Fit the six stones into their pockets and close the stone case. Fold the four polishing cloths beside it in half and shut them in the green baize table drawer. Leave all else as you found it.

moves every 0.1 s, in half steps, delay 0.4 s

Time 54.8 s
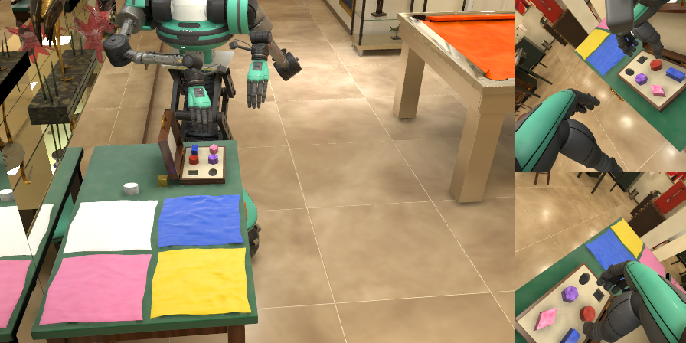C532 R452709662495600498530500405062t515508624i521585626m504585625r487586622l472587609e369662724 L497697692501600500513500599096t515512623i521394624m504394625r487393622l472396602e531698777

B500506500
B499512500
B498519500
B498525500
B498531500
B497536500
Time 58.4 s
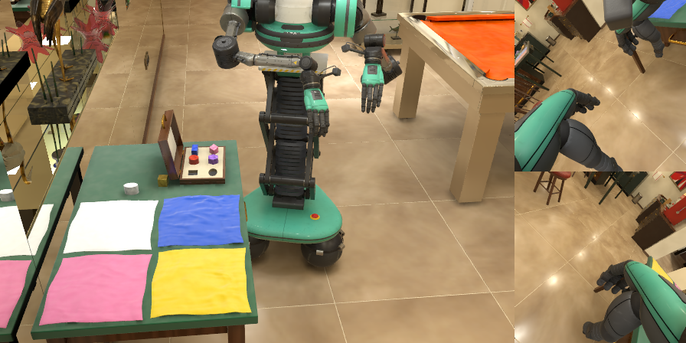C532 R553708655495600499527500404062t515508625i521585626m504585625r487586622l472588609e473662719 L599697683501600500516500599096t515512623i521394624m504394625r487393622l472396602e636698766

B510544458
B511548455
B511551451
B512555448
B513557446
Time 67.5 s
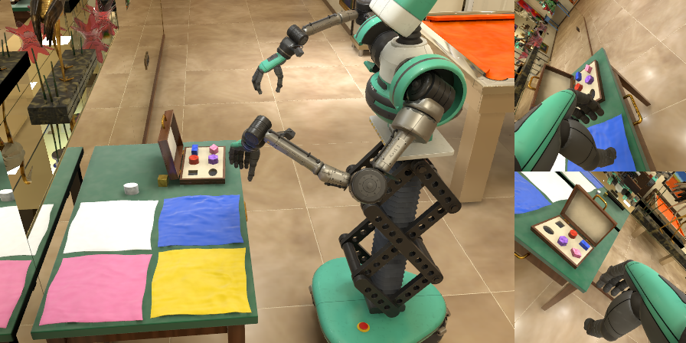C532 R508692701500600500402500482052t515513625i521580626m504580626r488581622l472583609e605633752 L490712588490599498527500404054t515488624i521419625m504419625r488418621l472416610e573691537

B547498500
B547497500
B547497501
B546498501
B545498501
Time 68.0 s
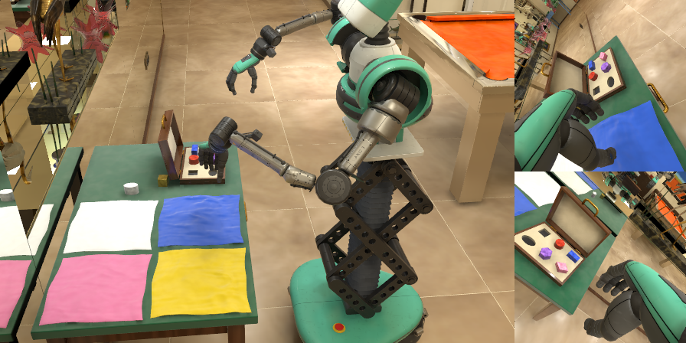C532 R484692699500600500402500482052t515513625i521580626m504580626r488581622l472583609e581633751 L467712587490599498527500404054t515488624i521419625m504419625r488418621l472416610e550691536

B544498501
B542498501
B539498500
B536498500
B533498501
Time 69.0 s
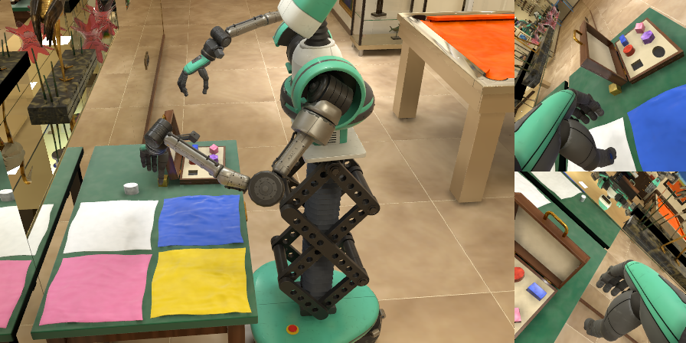C532 R441692697500600500402500481052t515513625i521580626m504580626r488581622l472583609e537633749 L424712584490599498527500404054t515488624i521419625m504419625r488418621l472416610e507691534

B511499500
B507500500
hold
hold
hold
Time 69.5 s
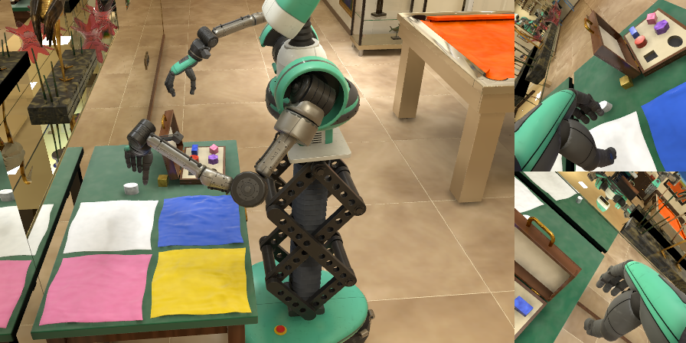C532 R430692696500600500402500481052t515513625i521580626m504580626r488581622l472583609e525633748 L413712583490599498528500404054t515488624i521419625m504419625r488418621l472416610e496691533

hold
hold
hold
R500500500
hold
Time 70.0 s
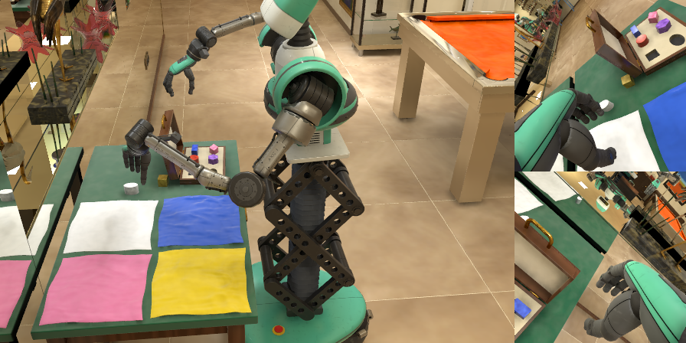C532 R430692696500600500402500481052t515513625i521580626m504580626r488581622l472583609e523633748 L412712583490599498528501404054t515488624i521419625m504419625r488418621l472416610e494691533

hold
L496504510500502500500
L489510520500504500500r500501500
L478518537499506501500
L469522548499508501500t500499500l500501500
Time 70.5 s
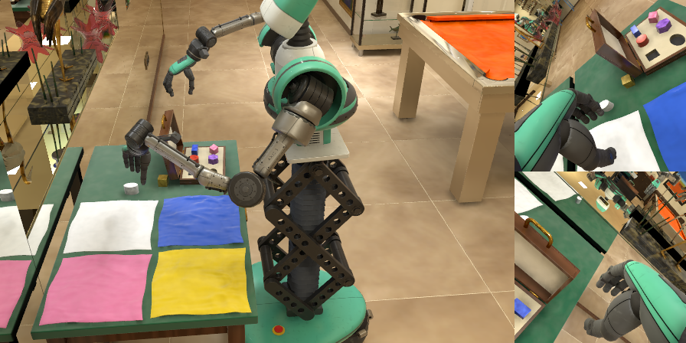C532 R430692696500600500402500481052t515513625i521580626m504580626r488581622l472583609e523633748 L412712583490599498528500404054t515488624i521419625m504419625r488418621l472416610e494691533

L465528558499512501500
L462528561500512503500
L462532564500512503500i500501500m500501500
L464534562500510503500
L465542558500510503500
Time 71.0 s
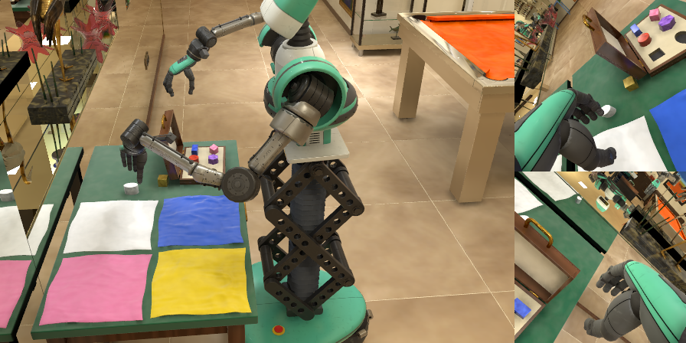C532 R430692696500600500402500481052t515513625i521580626m504580626r488581622l472583609e523633748 L406717593490599498521500402054t515487624i521419625m504419625r488418622l472417610e488690540

L469546551500508503500
L478548540
L486542526
L493532516
L497520508
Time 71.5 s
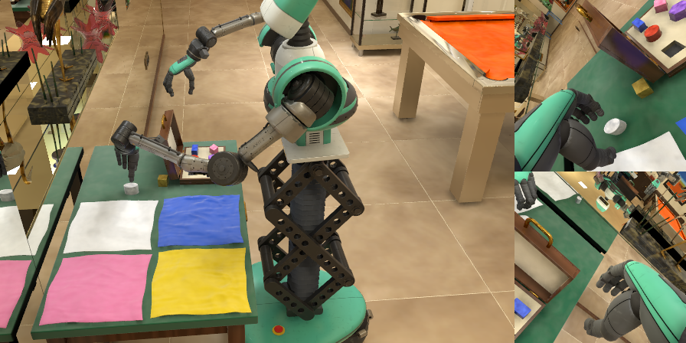C532 R430692696500600500402500481052t515513625i521580626m504580626r488581622l472583609e523633748 L397727608488599498512500401053t515487624i521420625m504419625r488418622l472417610e479685554

L499508504
hold
hold
L500504500t500499500r500502500l500501500
L500510500499502499500t500494500i500503500m500501500r500504500l500504500
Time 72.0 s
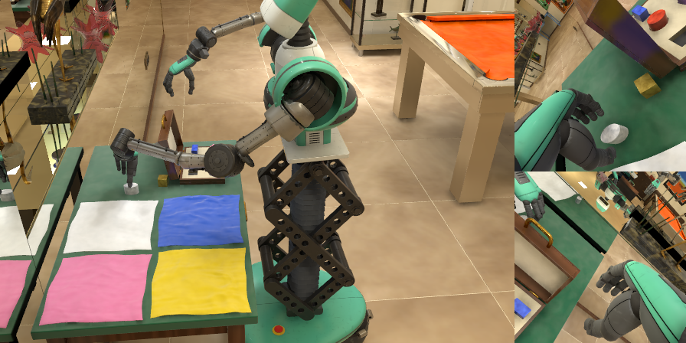C532 R430692696500600500402500481052t515513625i521580626m504580626r488581622l472583609e523633748 L395734613488599499512500401053t515487624i521420625m504419625r488418622l472417610e478685560

L499518499500502497500t500498500i500502500m500502500r500502500l500501500
L499522499t500497500i500502500m500501500r500504500l500504500
L499524499t500492499i500505499m500503499
L500520500500502500500t500498500i500503500m500504500
L500514500t500497500i500502500m500502500
L499508499t500502501
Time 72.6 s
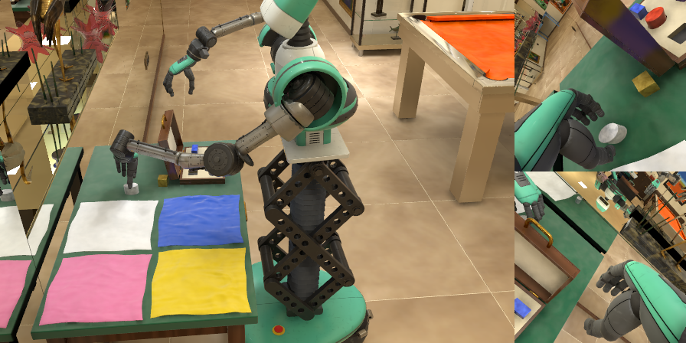C532 R430692696500600500402500481052t515513625i521580626m504580626r488581622l472583609e523633748 L395737612489599499511500401048t515484624i521422625m504421625r488421622l472419610e477684561

L499504499t500497500i500502500m499500500
L500500500501500499500t500501500i501500500m500501500
hold
Lt500496500i500505500m500505500r500505500l500504500
Lt500489500i500511500m500510500r500511500l500510500
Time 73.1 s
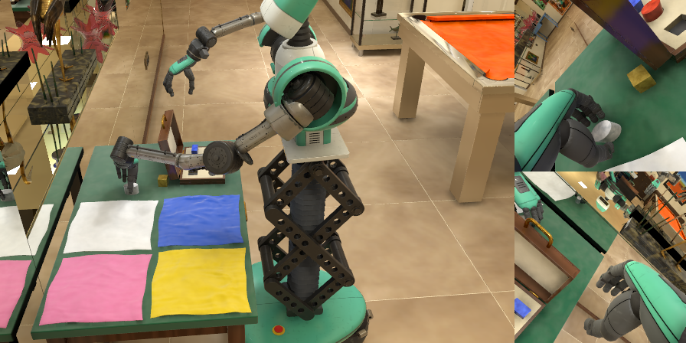C532 R430692696500600500402500481052t515513625i521580626m504580626r488581622l472583609e523633748 L394741612489599499510500400041t515480624i521425625m504424625r488424622l472422610e477684562

Lt500489500i500511500m500511500r500512500l500511500
Lt500499500i500501500m500500501r500505500l501506500
Lt501495498i499502499m500499499r500502500l501503500
Lt501487496i499505498m500501499
Lt502483495i499509497m500504498
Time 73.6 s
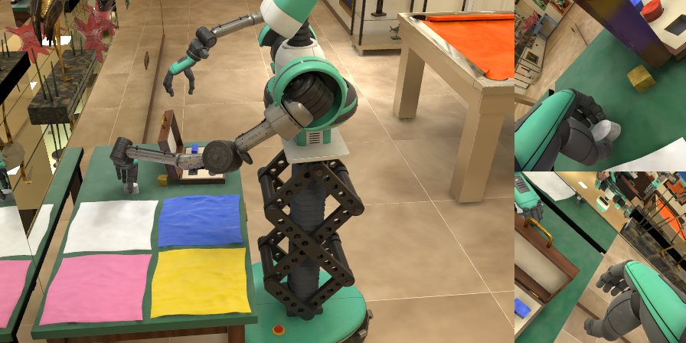C532 R430692696500600500402500481052t515513625i521580626m504580626r488581622l472583609e523633748 L394741613490599499510500400026t515473624i521433625m504431625r488432622l472429610e476683563

Lt501486496
Lt501486496i500511497m500505498r500502500l500501500
Lm500505499
hold
Ll500501500
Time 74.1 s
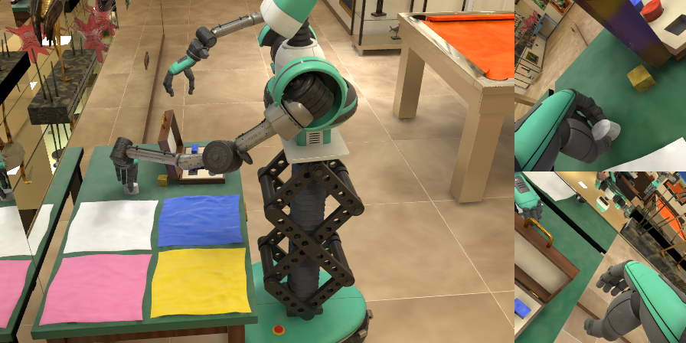C532 R430692696500600500402500481052t515513625i521580626m504580626r488581622l472583609e523633748 L394741613490599499510500400023t515470623i521433625m504432625r488436622l473434610e476683563

hold
L501492499
L501480499
L504462496
L508440494500498500500
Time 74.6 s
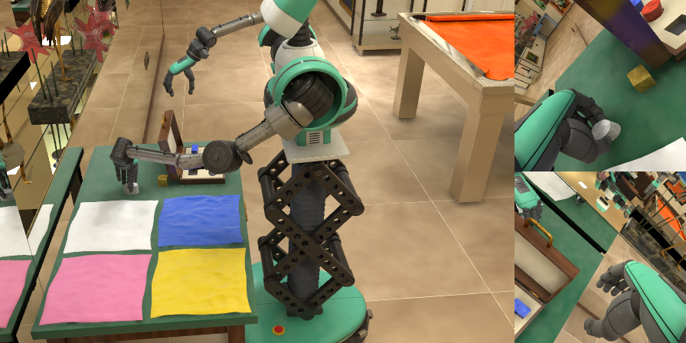C532 R430692696500600500402500481052t515513625i521580626m504580626r488581622l472583609e523633748 L394741613490599499510500400022t515470623i521434625m504432625r488438622l473435610e476683563

L523434489500492500500
L548444480500484500500
L572462476499476499500e556544426
L583474473499472499500
L586482476501470499500
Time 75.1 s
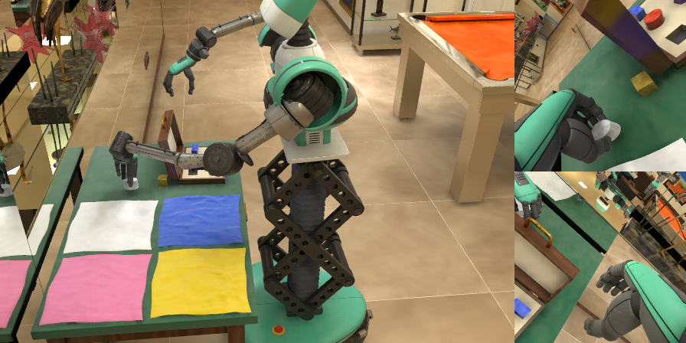C532 R429692696500600500402500481052t515513625i521580626m504580626r488581622l472583609e523633748 L395734612490599499510500401022t515470624i521434625m504432625r488438622l473436610e477684559

L583486481501468499500
L576488491500466500500
L568492502499466499500
L561496510500466497500
L558498512501464499500
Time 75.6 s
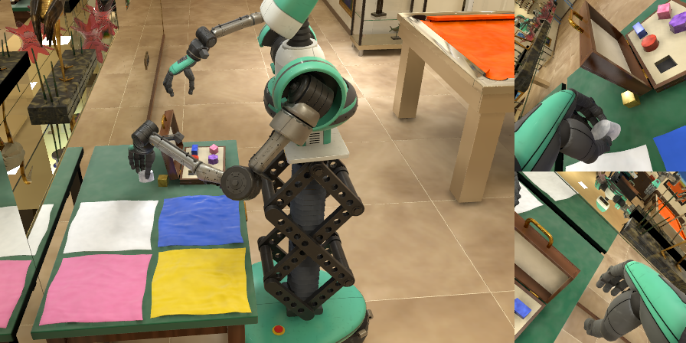C532 R430692696500600500402500481052t515513625i521580626m504580626r488581622l472583609e523633748 L412724606490599496531500405022t515470624i521434625m504432625r488438622l473436610e492695543

L558498512500464500500
L558496512499466499500
L555496512499466499500
L554496514500466500500
L552498518500466500500
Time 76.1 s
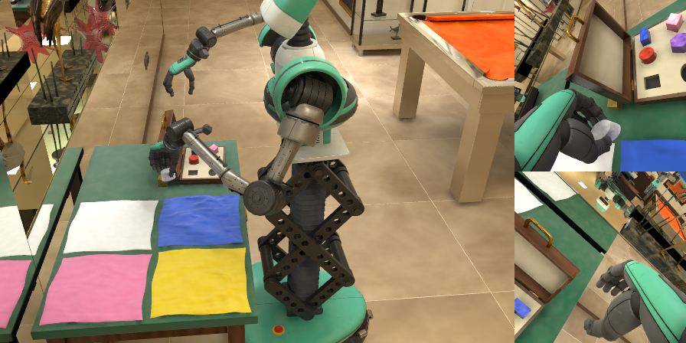C532 R430692696500600500402500481052t515513625i521580626m504580626r488581622l472583609e523633748 L431723606491599494561500421022t515470624i521434625m504432625r488438622l473436610e509703538

L548498522500466500500
L540498528500466500500
L533498532500466500500
L528498539500466500500
L527498541500464500500m500506498
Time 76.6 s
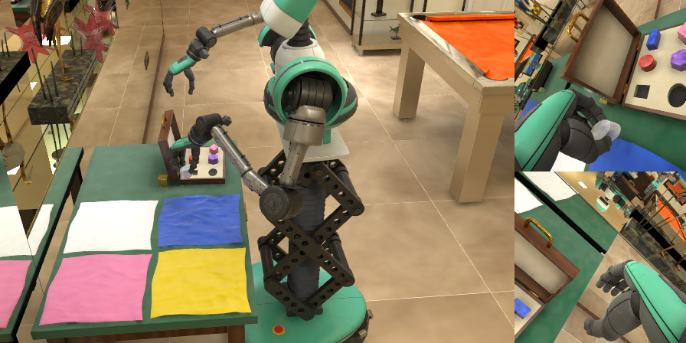C532 R430692696500600500402500481052t515513625i521580626m504580626r488581622l472583609e523633748 L445722610494599491582500443022t515470624i521434625m504432625r488438622l473436610e519707542

L527500541500464500500e499508550
L526500539499466501500
L524500541499466501500
L524502541500466500500
L524508547500468500500
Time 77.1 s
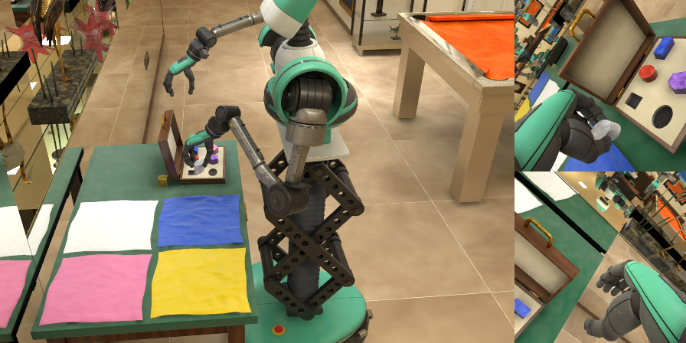C532 R430692696500600500402500481052t515513625i521580626m504580626r488581622l472583609e523633748 L454722619497599490596500472022t515470624i521434625m504433625r488438622l473436610e522711555

L520522556499474501500e502498555
L512536554499482501500e493496538
L503544537500490500500e494498517
L500542520
L500530508
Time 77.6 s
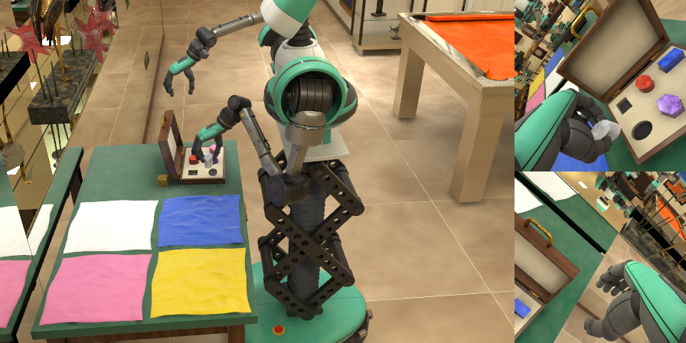C532 R430692696500600500402500481052t515513625i521580626m504580626r488581622l472583609e523633748 L460723629499599489600501499022t515470624i521434625m504433625r488438622l473436610e523712567

L500516503
hold
hold
hold
hold
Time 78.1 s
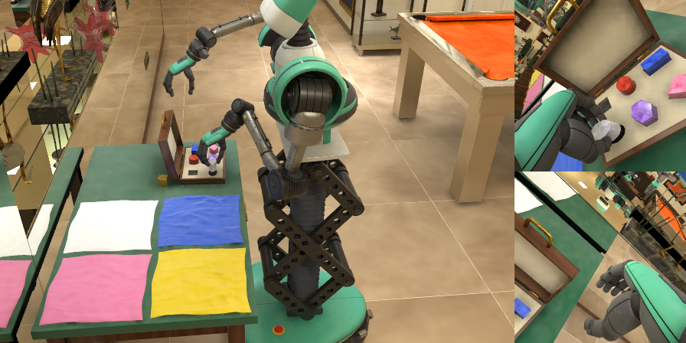C532 R430692696500600500402500481052t515513625i521580626m504580626r488581622l472583609e523633748 L461733638499599488600502508022t515470624i521434625m504433625r488438622l473436610e523711572

hold
L501502499499500501500
L500504497497500503500
L500508497
L499508499
L500510500
L500510500
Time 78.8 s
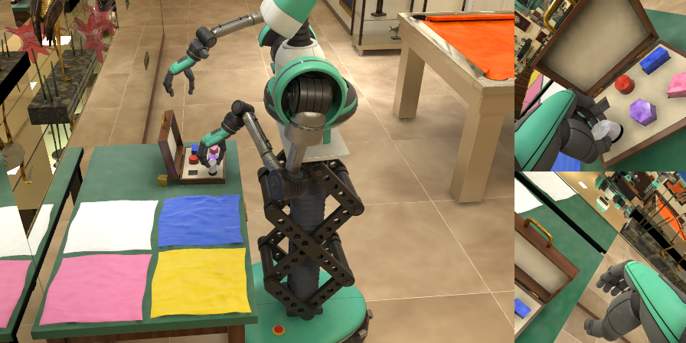C532 R430692696500600500402500481052t515513625i521580626m504580626r488581622l472583609e523633748 L461734638499599488600502508022t515470624i521434625m504433625r488438622l473436610e523711572

L501510499
L500508500
L500508500
L500508500
L501508499
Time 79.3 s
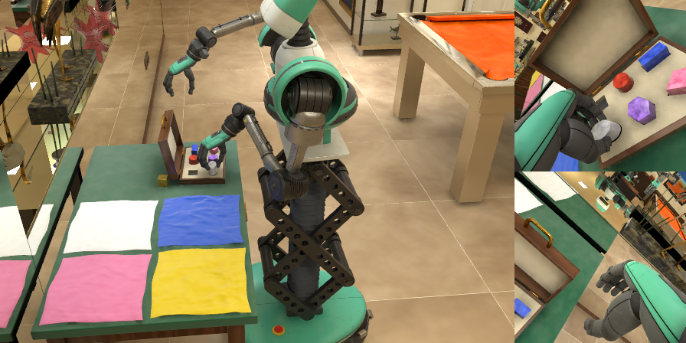C532 R430692696500600500402500481052t515513625i521580626m504580626r488581622l472583609e523633748 L461736637498599487600503508022t515470624i521434625m504433625r488438622l473436610e523712571

L500506500
L501504501
hold
hold
hold
